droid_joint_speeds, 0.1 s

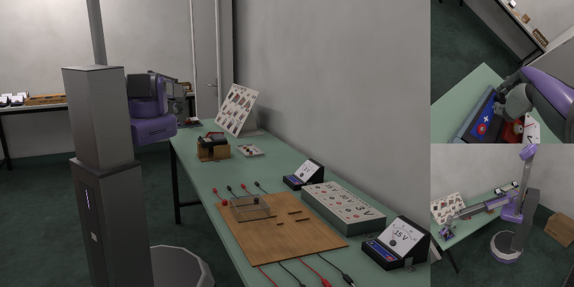R joints -39 79 272 20 -46 -36, 661 567 45, 1 -1 -100, 43 90 -1, 24, tips 15 28 122, 24 67 123, 6 68 123, -8 29 73, -18 31 65. Torso joints 696. Base. Camera -778 -1274 606, 67 68 -31, 71 -71 -4

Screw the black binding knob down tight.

[0.12, 0.03, 0.111, 0.54, -0.74, -1.45, 0.85, -0.004, 0.011, -0.004, 0.000, 0.000, 0.000, 0.000, -0.014, 0.000, 0.000, 0.000, 0.000, 0.000, 0.000, 0.000, 0.000, 0.000, 0.000, 0.00]
